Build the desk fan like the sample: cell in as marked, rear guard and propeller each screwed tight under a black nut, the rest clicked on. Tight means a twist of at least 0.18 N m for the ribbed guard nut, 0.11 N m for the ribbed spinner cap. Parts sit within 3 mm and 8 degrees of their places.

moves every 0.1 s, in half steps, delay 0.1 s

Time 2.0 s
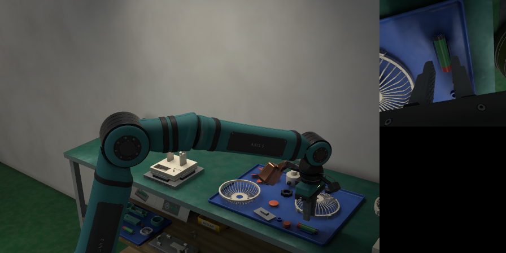C522 R584705546500600500436500423023

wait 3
R504506500
hold
R504506500
hold
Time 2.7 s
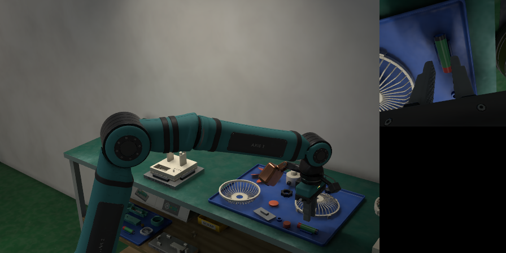C522 R585706547500600500436500424023

R504504498
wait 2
R500516500
R498530501
R498542501498498501500
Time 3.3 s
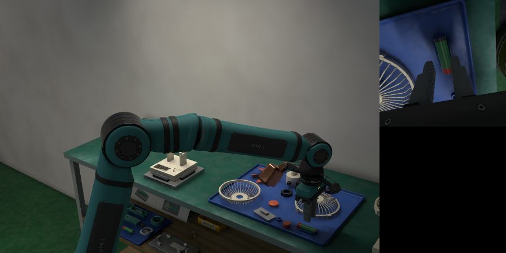C522 R585707546500600500436500424023

R500546500
R500544500
R502540499
R502528499
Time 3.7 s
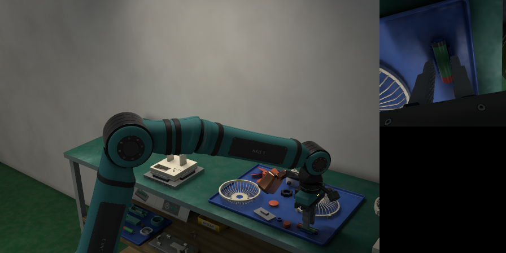C522 R584713547500600499436500423023

R503518501
R503510501
hold
R502506499500500500477
hold
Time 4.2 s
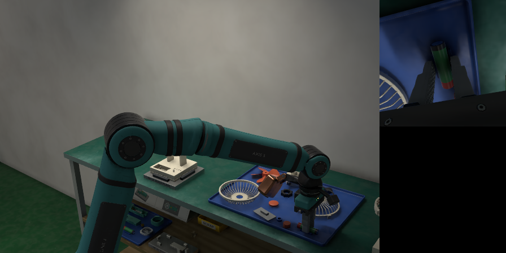C522 R584716547500600499436500423023

hold
hold
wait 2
R497482504
R487456514
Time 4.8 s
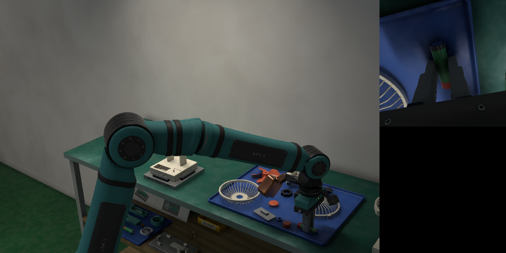C522 R584716547500600500436500423017

R459434534
R429428559
R405440578
R391452587
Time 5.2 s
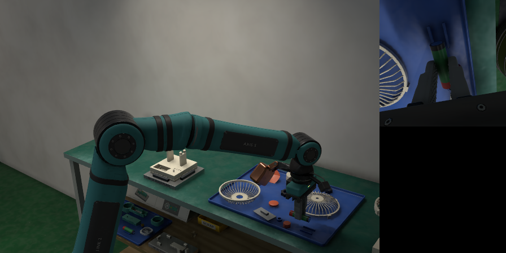C522 R577706553501600499436500423017

R385466592
R383476593
R383482596
R381486596
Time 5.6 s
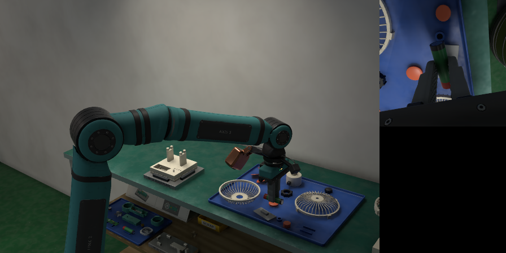C522 R558700568501600499436500423017

R381488596
R380490595
R380494595
R380496595
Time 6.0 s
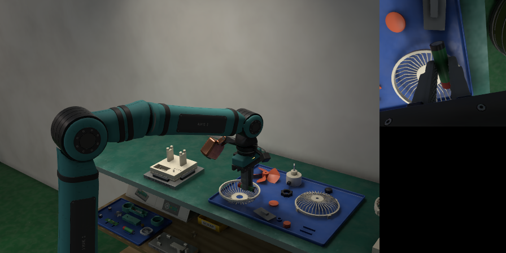C522 R541698582501600499436500423017

R381498596
R379500597
R379502597
R379502597
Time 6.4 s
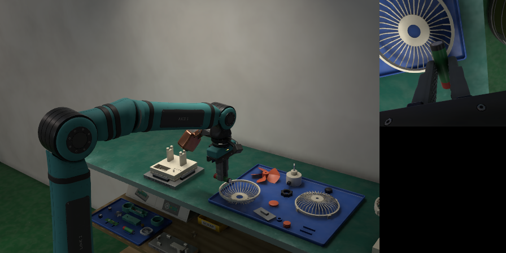C522 R518697600501600499436500423017

R381504596
R381504596
R381506596
R379508597
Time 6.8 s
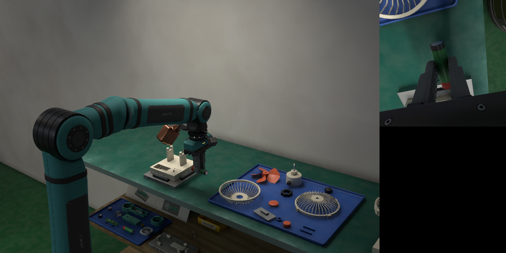C522 R498697616501600499436500423017

R379510597
R381512596
R386514594
R394516587
